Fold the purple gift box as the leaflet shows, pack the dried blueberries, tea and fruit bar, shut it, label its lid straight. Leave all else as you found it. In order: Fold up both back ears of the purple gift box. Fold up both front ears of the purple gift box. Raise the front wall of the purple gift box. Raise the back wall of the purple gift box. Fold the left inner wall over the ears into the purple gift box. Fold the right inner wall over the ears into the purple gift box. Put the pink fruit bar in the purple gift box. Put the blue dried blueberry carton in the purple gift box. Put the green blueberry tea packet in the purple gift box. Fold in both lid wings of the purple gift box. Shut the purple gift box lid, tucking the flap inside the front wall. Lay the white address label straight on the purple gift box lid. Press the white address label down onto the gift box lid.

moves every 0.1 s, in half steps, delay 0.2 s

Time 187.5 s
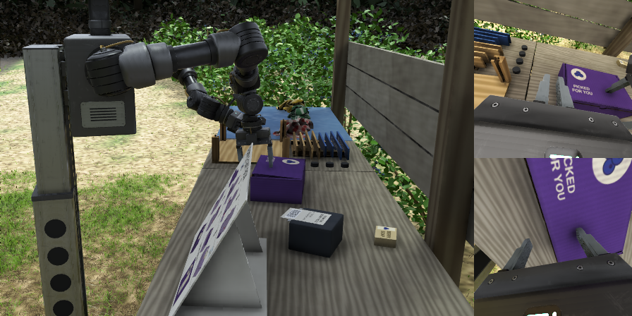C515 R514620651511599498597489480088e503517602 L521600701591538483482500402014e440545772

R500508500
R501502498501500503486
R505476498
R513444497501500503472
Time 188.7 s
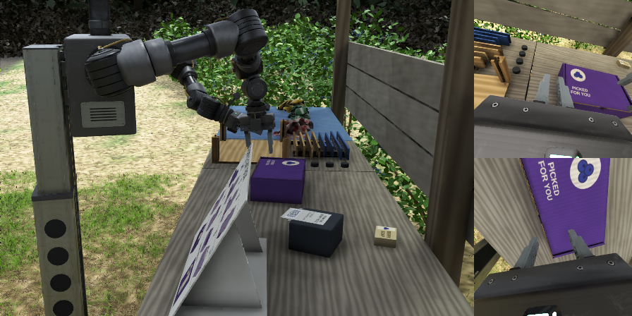C515 R517607651511599498597489480060e503508599 L522600701591538483482500402014e440545772

B498500472
R502500496 L502500496 B497500455
R502500492 L504498493 B496500445
R502500492500502500500 L502498492 B496500442
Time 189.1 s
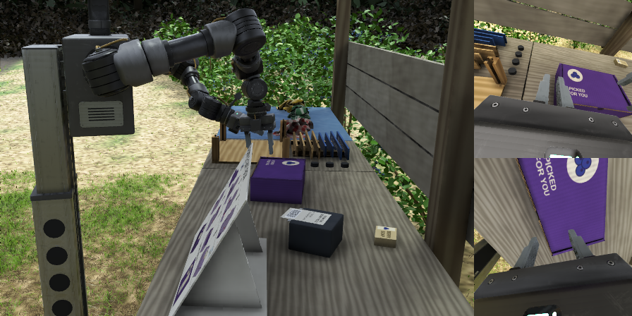C515 R517607646511599498597489476060e501508594 L523600697590538480478499402014e445545769

B497500447
B498500460
L499500506 B498500477
R499500506
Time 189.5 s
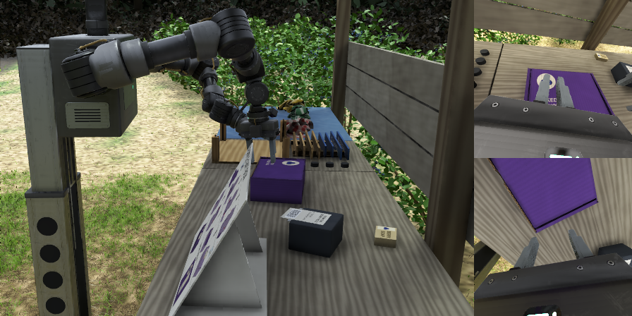C515 R517607622510599496591489460060e492508575 L532599670586538465462500407014e467544756

R499500506500498500500 L499500506
hold
hold
hold
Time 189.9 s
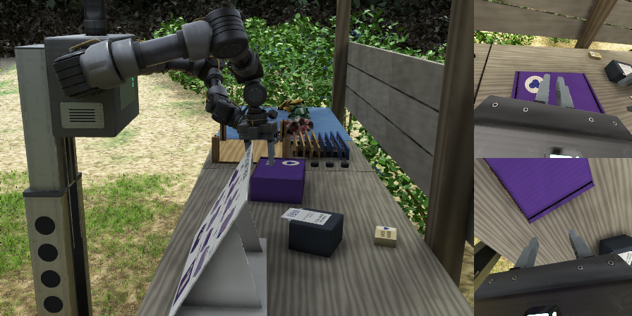C515 R516607617510599496590489457060e489508571 L532599665584538462459500409014e471544753

hold
hold
hold
R528460503509530496487 L498506450484498505500
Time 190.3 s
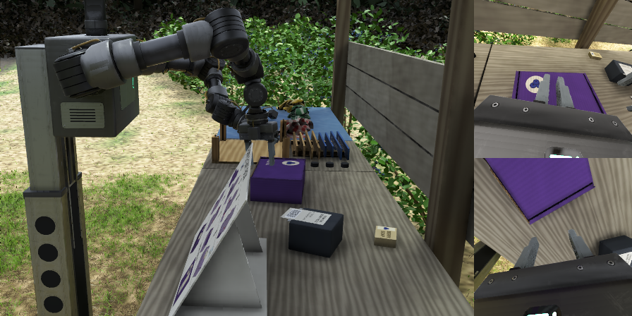C515 R516607617510599496590489457060e489508571 L532599665584538462459500409014e471544753

R555422503520560492475 L496512397469498513503
R563402496527572491500 L492512370461498519500e549540417
R556400486529572492472 L488510368457498519505e542540416
R546400485530570495500 L485510374456498520500e533546418
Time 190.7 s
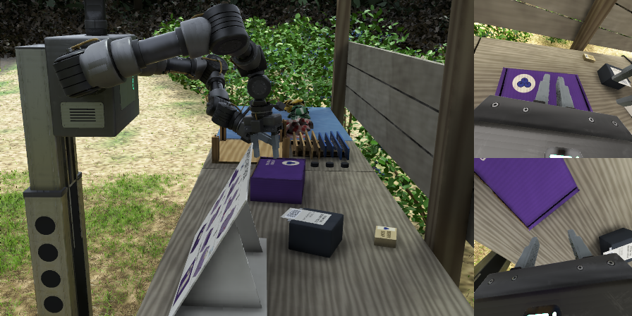C515 R522599618512599500578490439050e489505567 L532601656583537458460487409014e475548747

R538402488532570498488 L484512380455498522500e523554420
R532404489533570501500 L485512378452500525500e516556419
R530406489534568504490 L487514375451500527505e511558416
R528410489533566506500 L490514374451500527500e503560414
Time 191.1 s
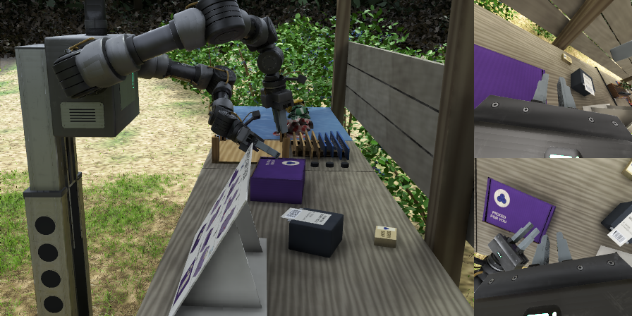C515 R532578615520597513535506407010e486498555 L529603628578535448466453418019e482558729

R524418492528558507500 L491518377452500529500e496562415
R513448497517536506500 L490522378450502533500e488564413
L493524382449502535504e480564411
L494530383450502537500e473562408
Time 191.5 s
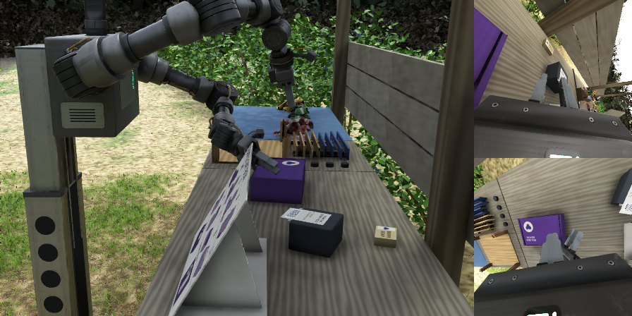C515 R538558613525593525488529405000e483493547 L527607601571529436480421442024e483571710

L493538385452502538500e464560403
R500500500 L492542397460502536500
L491540417467502530500
L492526453479502519500
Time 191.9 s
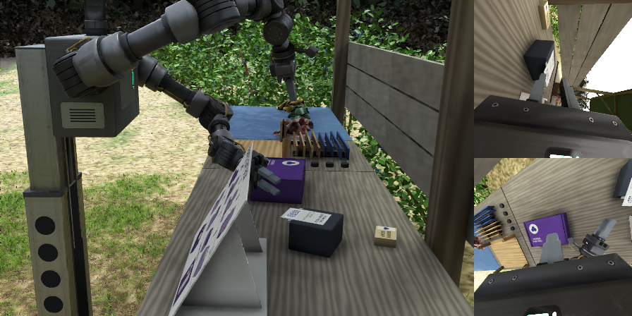C515 R539556613526593526482531407000e483493547 L526613575563522426504403475028e477584690

L497510487494502508503
hold
L503500504501500498500
hold
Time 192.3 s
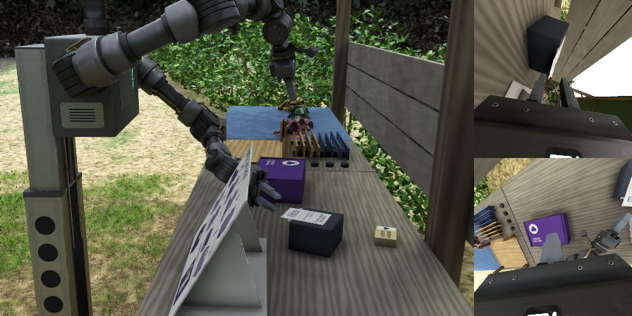C515 R539556613526593526483531407000e483493547 L524619563559519422519402491028e472590679

hold
L498500499
hold
hold
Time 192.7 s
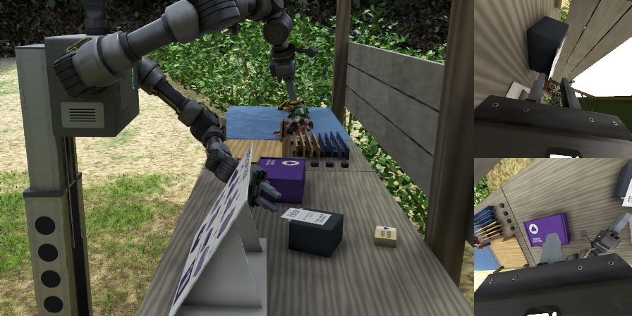C515 R539556613526593526483531406000e483493547 L524619564559519422518402490031e472590679

L519506476
L538510452
L539508450500498500500
L528506463
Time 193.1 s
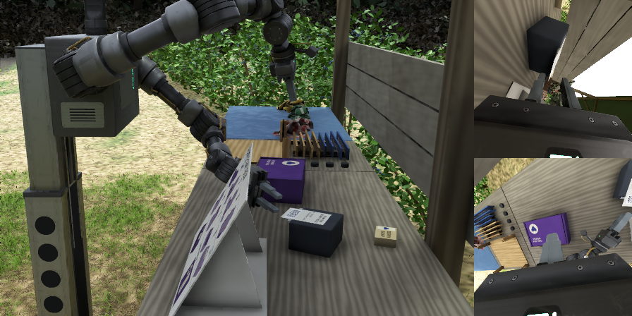C515 R539556613526593526483531406000e483493547 L526619562559519422518402490031e472590676

L514502482
hold
hold
hold
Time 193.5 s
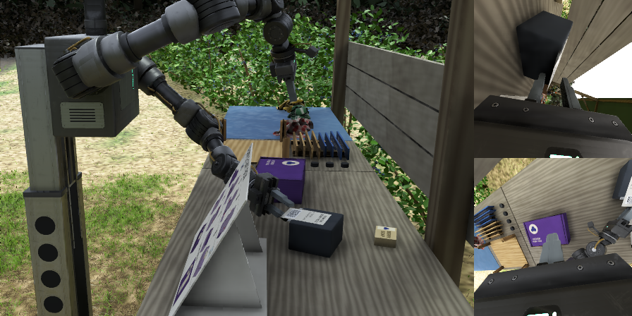C515 R539556612526593526483531407000e483493547 L532621554560519422518402490031e469588665

L500500500500500500494
hold
hold
L500498500500500500494
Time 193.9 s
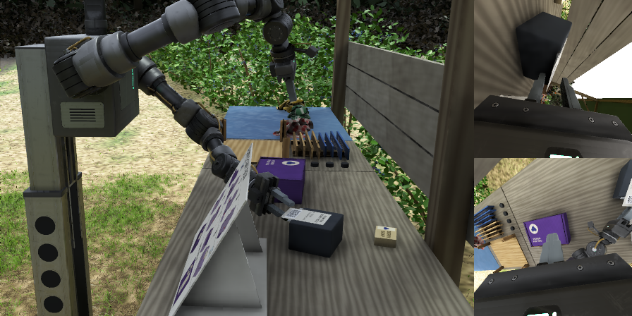C515 R539556613526593526483531406000e483493547 L532620554560519422518402490031e469588665

L498500499500500500494
L498500499500500500494
L500500500500500500494
L500498500500500500494
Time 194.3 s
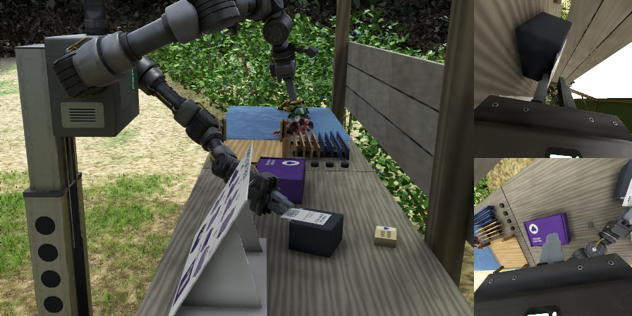C515 R539556613526593526483531406000e483493547 L532620554560519422518402490019e469588665

hold
L500500500500500500497
hold
L500500500500500500497
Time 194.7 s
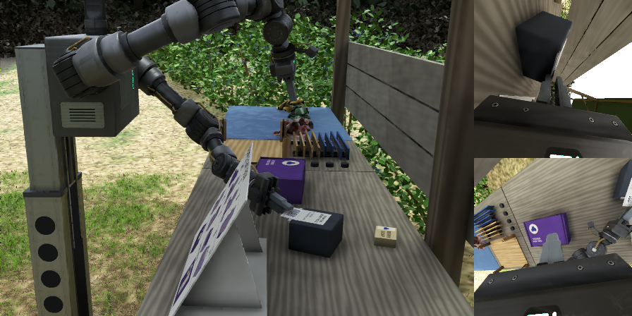C515 R539556613526593526483531406000e483493547 L532620554560519422518402490009e469588665

hold
hold
L499494502
L497488501
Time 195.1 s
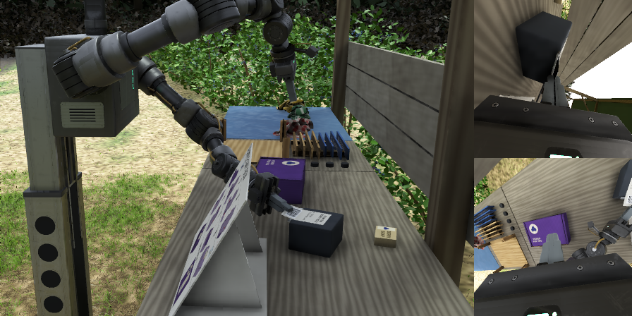C515 R539556613526593526483531406000e483493547 L532620554560519422518402491000e469588665

L495482502
L491476504
L489470508
L489464512
